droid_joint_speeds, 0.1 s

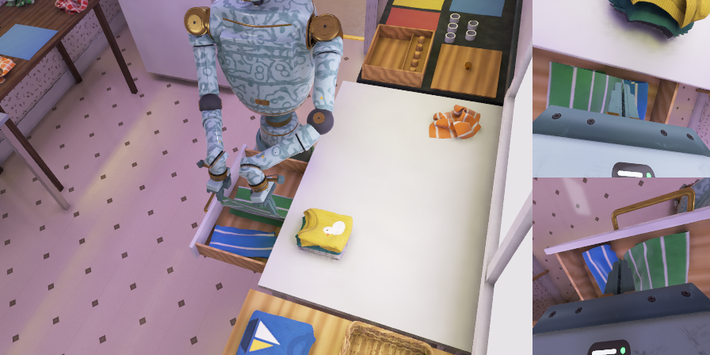R joints 34 -7 -27 67 143 112 84, 512 -75 837, 14 -8 -99, -99 7 -15, 2. L joints 63 12 -88 64 76 -103 -1, 525 145 839, 17 36 -92, 99 -6 16, 2. Torso joints 407. Base. Camera 1394 569 2279, -55 -27 -79, -30 95 -11

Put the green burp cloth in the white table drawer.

[0.04, -0.03, 0.05, -0.14, 0.03, -0.12, 0.02, 1.00, -0.01, -0.08, 0.00, -0.18, -0.06, 0.11, -0.12, 1.00, 0.000, 0.000, 0.000, 0.00]
